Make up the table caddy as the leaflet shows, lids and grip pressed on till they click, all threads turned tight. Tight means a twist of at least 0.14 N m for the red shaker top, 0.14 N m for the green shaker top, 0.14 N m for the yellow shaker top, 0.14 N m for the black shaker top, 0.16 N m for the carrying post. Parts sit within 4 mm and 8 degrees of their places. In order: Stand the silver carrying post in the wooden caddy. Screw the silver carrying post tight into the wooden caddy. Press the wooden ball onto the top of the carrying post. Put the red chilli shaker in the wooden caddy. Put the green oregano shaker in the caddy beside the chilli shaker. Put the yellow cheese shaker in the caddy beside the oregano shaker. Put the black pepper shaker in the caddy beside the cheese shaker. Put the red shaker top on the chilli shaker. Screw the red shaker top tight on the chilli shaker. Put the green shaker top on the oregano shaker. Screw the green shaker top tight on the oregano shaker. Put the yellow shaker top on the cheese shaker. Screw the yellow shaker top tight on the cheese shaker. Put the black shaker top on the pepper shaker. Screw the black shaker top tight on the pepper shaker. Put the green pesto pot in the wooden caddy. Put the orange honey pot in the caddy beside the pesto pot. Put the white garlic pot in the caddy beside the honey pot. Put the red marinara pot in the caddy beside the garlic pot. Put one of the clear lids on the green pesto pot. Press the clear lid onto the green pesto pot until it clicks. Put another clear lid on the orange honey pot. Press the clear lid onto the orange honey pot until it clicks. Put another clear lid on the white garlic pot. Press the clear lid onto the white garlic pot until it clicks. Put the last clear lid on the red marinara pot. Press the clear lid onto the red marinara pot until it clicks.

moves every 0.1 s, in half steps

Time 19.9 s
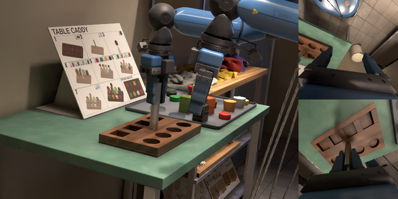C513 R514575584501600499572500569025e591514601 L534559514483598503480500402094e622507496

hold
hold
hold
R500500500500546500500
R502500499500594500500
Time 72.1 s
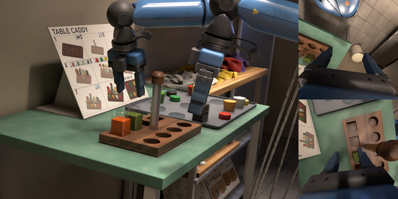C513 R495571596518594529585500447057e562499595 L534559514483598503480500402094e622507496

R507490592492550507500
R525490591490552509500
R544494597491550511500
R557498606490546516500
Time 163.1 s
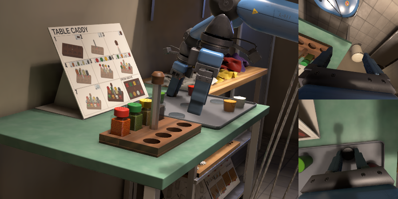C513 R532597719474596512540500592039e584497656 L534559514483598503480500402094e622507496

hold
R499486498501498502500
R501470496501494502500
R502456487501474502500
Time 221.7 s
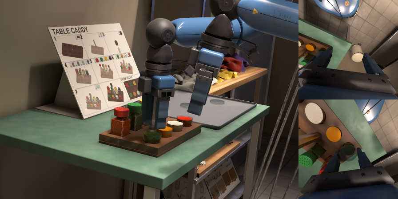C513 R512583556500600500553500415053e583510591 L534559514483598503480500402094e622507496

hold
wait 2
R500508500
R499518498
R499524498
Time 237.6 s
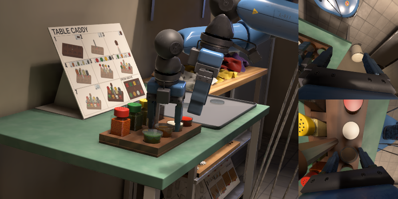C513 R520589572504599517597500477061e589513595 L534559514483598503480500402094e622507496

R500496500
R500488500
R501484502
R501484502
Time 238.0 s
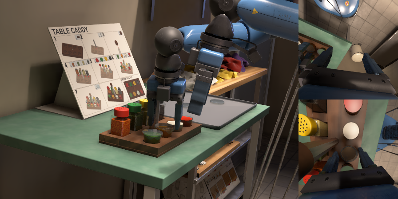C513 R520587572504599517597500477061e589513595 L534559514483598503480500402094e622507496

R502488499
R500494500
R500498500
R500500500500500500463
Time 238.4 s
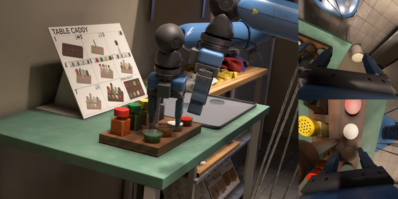C513 R521585572504599517597500477061e590513595 L534559514483598503480500402094e622507496

hold
hold
hold
hold
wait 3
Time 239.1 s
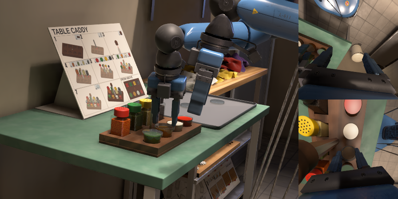C513 R521585572504599517597500477034e590513595 L534559514483598503480500402094e622507496

hold
hold
hold
R500504500
R500508500
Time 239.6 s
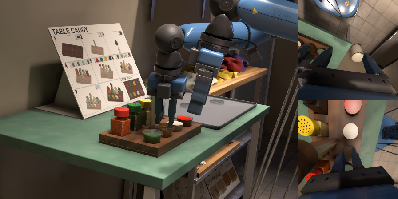C513 R521585572504599517597500477024e590513595 L534559514483598503480500402094e622507496

R500512500
R500514500
R502518501
R502520501
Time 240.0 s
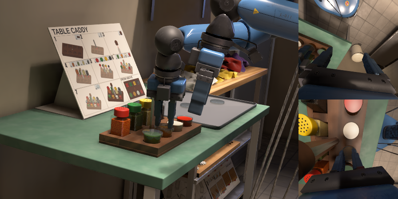C513 R520587572503599516597500477024e589513595 L535559514483598503480500402094e622507496

hold
hold
R503506503
R506488500500500500540
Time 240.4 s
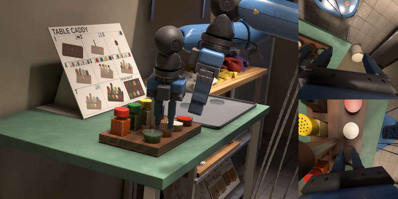C513 R520587572504599516597500477024e589513595 L535559514483598503480500402094e622507496

R520462490500500500540
R536442481500502500540
R552444493498510501540
R561456515496520501540
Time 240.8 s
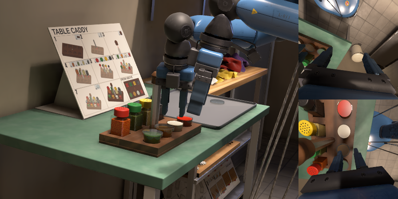C513 R526578569504599516597500476035e596515597 L534559514483598503480500402094e622507496

R563472556492536502500
R559486593490550503500
R549498613489550505500
R539506620490544507500
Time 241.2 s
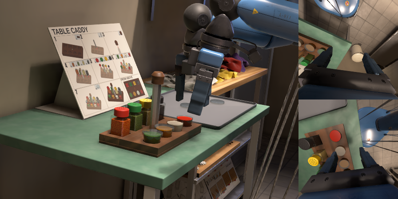C513 R540573587504600507584500445068e614517606 L534559514483598503480500402094e622507496

R527512623488536508500
R519516624488528510500
R513520626491522511500
R507522625491516513500
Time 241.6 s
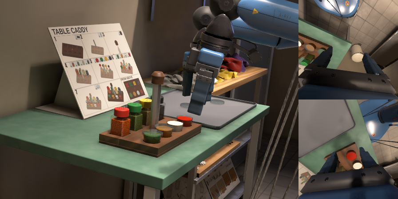C513 R545576614498600497569499428068e625517605 L534559514483598503480500402094e622507496

R503524627491512513500
R501526627491510513500
R499526628490508514500
R499526628490508514500
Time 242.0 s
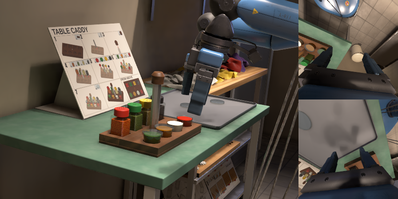C513 R545581638488599490563499423068e619517604 L534559514483598503480500402094e622507496

R497526628491506513500
R496528625491504513500
R495526614493502512500
R496522597495502510500
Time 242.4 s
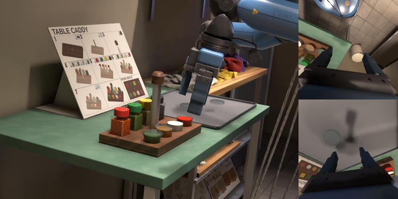C513 R545587665478596482560499420068e607516617 L534559514483598503480500402094e622507496

R498518568496502507500
R499514538
R499508517501500502500
hold
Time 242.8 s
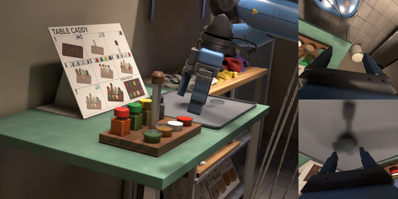C513 R544591678473594479560499420068e603515626 L534559514483598503480500402094e622507496

hold
hold
hold
R500512500
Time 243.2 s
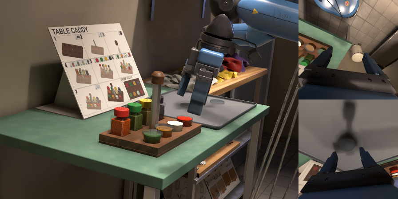C513 R544590678473594480560500420068e603515626 L534559514483598503480500402094e622507496

R500526500
R500530500
R498526501
R500514500
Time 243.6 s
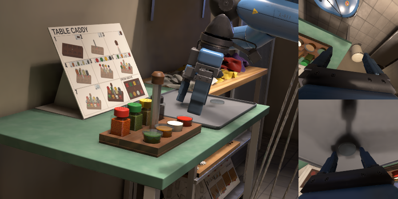C513 R544597678473594479560500420068e601514628 L534559514483598503480500402094e622507496

R500504500
hold
hold
R500500500500500500483
hold
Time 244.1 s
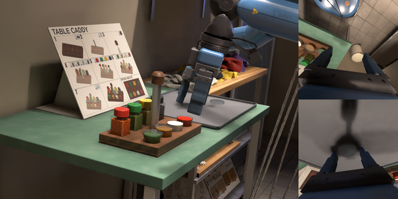C513 R544597678473594480560500420068e601514628 L534559514483598503480500402094e622507496

hold
hold
hold
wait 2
R502498499500500500497
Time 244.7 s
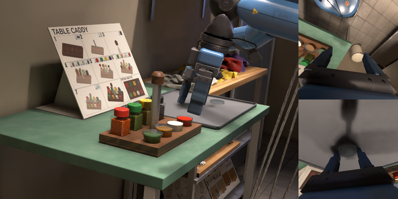C513 R544597678473594480560500420053e601514628 L534559514483598503480500402094e622507496

hold
R500500500
hold
R499498498
R499486498
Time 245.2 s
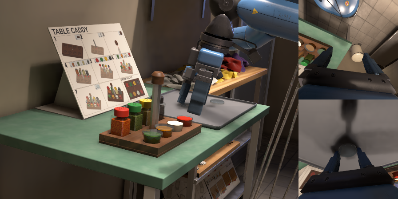C513 R544597678473594480560500420053e601514628 L534559514483598503480500402094e622507496

R500476494500504500500
R500466473499514502500
R498464444499526502500
R497468413499538502500
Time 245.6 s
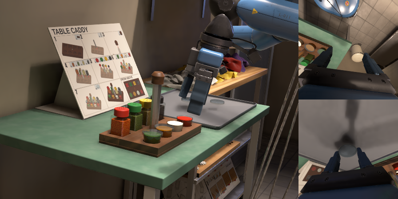C513 R543590670469594483548500412053e606516619 L534559514483598503480499402094e622507496

R494474391497544505500
R491478381498540507500
R489478380497532505500
R484480379497524503500
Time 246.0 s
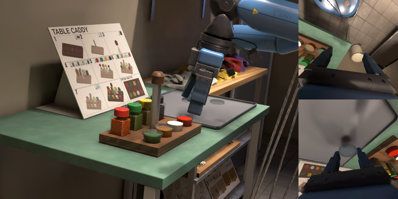C513 R541584644463592492521500402053e623517600 L534559514483598503480500402094e622507496

R482482380499516502500
R479482381499504502500
R477484382498494501500
R472486381499486498500
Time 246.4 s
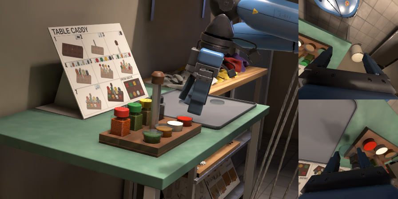C513 R537581621462592493519500402053e635515600 L534559514483598503480500402094e622507496

R468486380499478498500
R466486383499470498500
R468488387501464496500
R470496402501464496500
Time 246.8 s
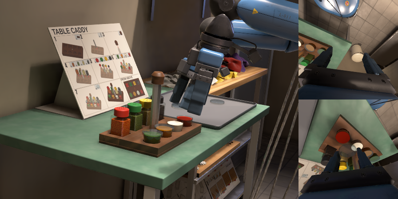C513 R530578593467593486542501409053e630516608 L534559514483598503480500402094e622507496

R475506424501468496500
R484514455499480496500
R495518483498492499500
R501514496
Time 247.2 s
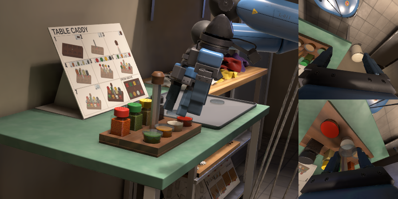C513 R527581585471594482553500415053e622517608 L534559514483598503480500402094e622507496

R500504500
hold
hold
hold
hold
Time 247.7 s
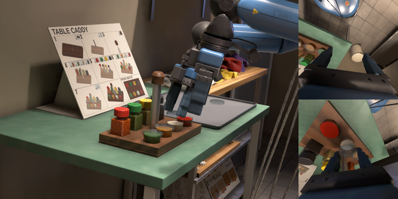C513 R527581585471594482553500415053e622517608 L534559514483598503480500402094e622507496

hold
hold
hold
R500508500502500499500
R500518500
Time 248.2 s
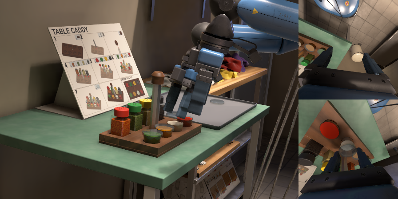C513 R527583585471594482553500415053e622517608 L534559514483598503480500402094e622507496

R500524500
R500524500
R500518500
R500510500
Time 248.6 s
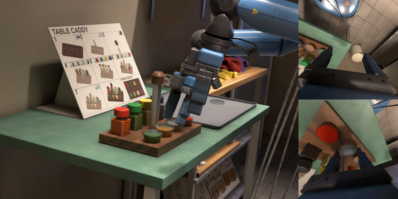C513 R527587585471594482553500415053e621517608 L534559514483598503480500402094e622507496

hold
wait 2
R500504500500500500508
hold
hold
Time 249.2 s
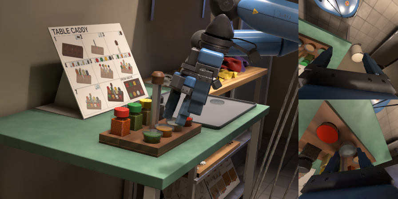C513 R527587585471594482553500415053e621517608 L534559514483598503480500402094e622507496

hold
R500500500
hold
R502496499
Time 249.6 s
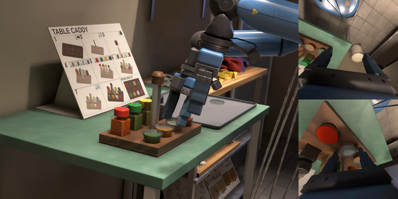C513 R527588585471594482553500415061e621517608 L534559514483598503480500402094e622507496

R500488500
R500484500
R500486500
R500490500
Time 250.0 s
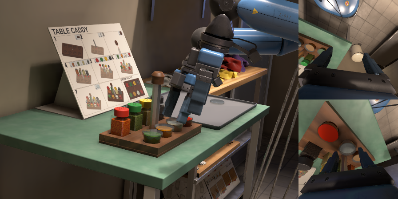C513 R527585585471594482553500415061e622517608 L534559514483598503480500402094e622507496

R500494500
hold
hold
R500500500500500500463
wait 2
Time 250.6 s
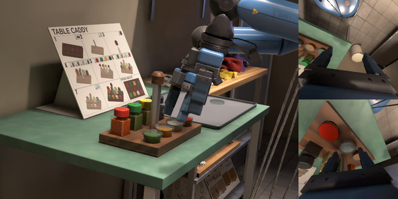C513 R527585585471594482553500415061e622517608 L534559514483598503480500402094e622507496

hold
hold
hold
hold
hold
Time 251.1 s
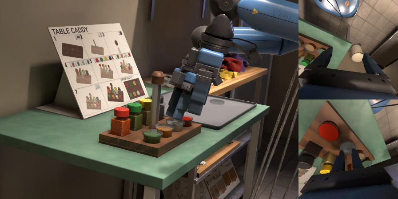C513 R527585585471594482553500415024e622517608 L534559514483598503480500402094e622507496

R500502500
R500506500
R500510500
R500512500
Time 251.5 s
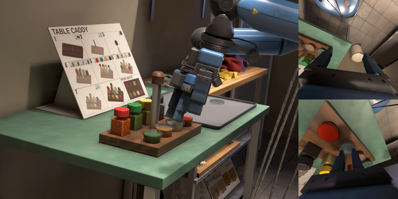C513 R527586585471594482553500415024e622517608 L534559514483598503480500402094e622507496

R500516500
R500520500
R501522502
R501520502
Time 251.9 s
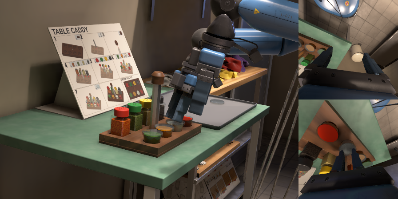C513 R527586585470594482553501415024e621517608 L535559514483598503480500402094e622507496

hold
hold
hold
R501508502
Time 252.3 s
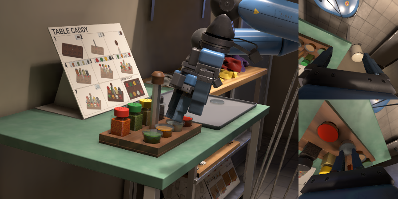C513 R527586585471594482553500415024e621517608 L535559514483598503480500402094e622507496

R504494505501500498540
R514480527505500490540
R524468553510502484540
R538474578514504479540
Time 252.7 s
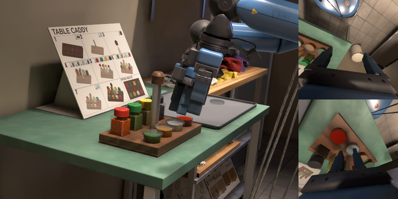C513 R530581593479597487552500414037e622517608 L534559514483598503480500402094e622507496

R551484599515504474538
R552492610513504475500
R549496615513504479500
R549500615510504484500
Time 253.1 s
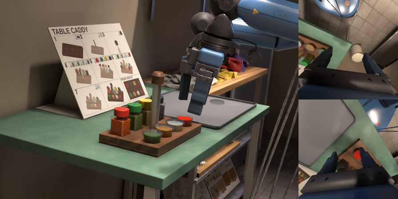C513 R542580617495600497549500413068e623517606 L534559514483598503480500402094e622507496

R548504615509506487500
R548508615507506489500
R546508616506504492500
R546510616504504493500
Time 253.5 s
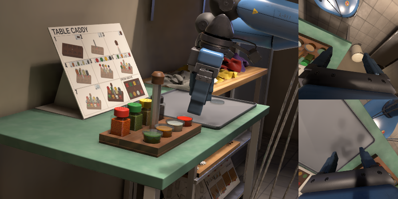C513 R551581639501600500546500411068e621517604 L534559514483598503480500402094e622507496

R544512616505506494500
R542514619
R542516617502504499500
R542516617502506499500
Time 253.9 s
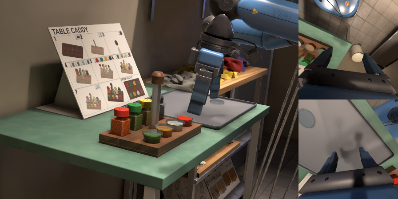C513 R561585668503600501542499409068e614517608 L534559514483598503480500402094e622507496

R542516617502506499500
R540516617501504502500
R539518616501504504500
R536518604501506502500
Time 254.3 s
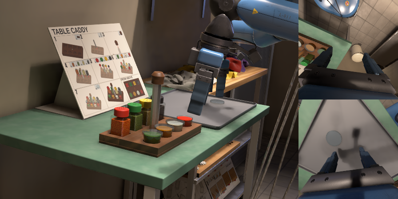C513 R570589693501600500539500408068e607516621 L534559514483598503480500402094e622507496

R531516587501504502500
R521512561501502502500
R510510534
R505506515
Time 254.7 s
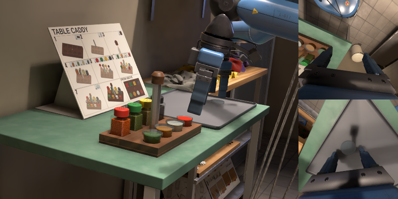C513 R574591705500600500537500407068e604513633 L534559514483598503480500402094e622507496

hold
hold
hold
hold
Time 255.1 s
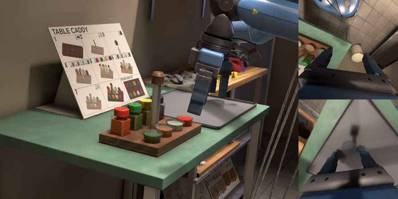C513 R574591705500600500537500407068e604513633 L534559514483598503480500402094e622507496

R503514497
R506526494499502502500
R505532496
R502530499500500500500
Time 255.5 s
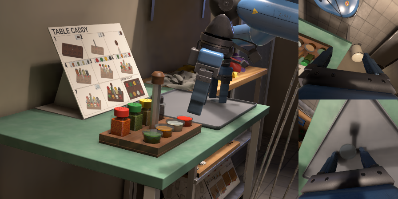C513 R575597704499600500536500407068e604513634 L534559514483598503480500402094e622507496

R500516500
R500504500
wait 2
R500498500500500500484
hold
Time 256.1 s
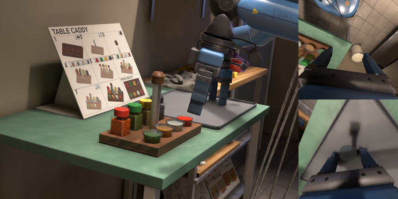C513 R575599704500600500537500407068e604512635 L534559514483598503480500402094e622507496

hold
hold
R500500500
R500500500500500500497
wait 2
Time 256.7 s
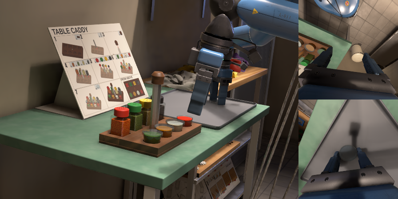C513 R575599704500600500537500407054e604512635 L534559514483598503480500402094e622507496

R499488498
R498474494
R489466472
R481464445500502500500
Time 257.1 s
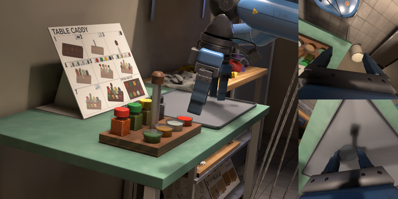C513 R573593700500600500536500407054e605514631 L534559514483598503480499402094e622507496

R471464417501502502500
R460466397499502502500
R458470389
R458474389498502501500
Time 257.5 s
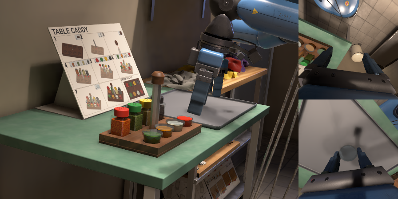C513 R565585678499600500535500406054e610517614 L534559514483598503480500402094e622507496

R457476387
R459476387
R459478387499500502500
R457480386
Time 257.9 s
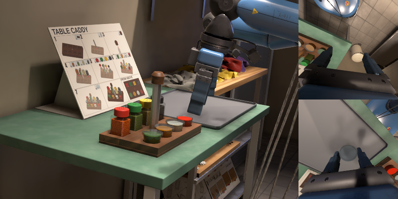C513 R556580653498600500534501406054e618517604 L534559514483598503480499402094e622507496

R456484384
R457486386498498501500
R457490386498496501500
R456494384498496499500
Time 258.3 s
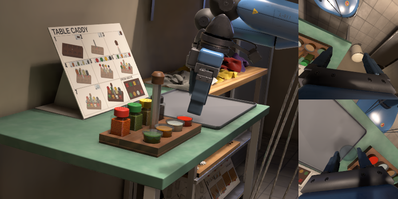C513 R546577627498600500536501407054e624517604 L534559514483598503480500402094e622507496

R456500384498496499500
R457504388498494499500
R462512403500494500500
R470518423500494500500
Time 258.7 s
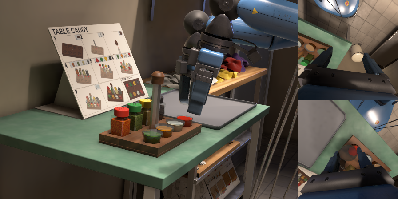C513 R538578607499600501539501408054e619517607 L534559514483598503480500402094e622507496

R482522453
R492522481
R498514494
hold
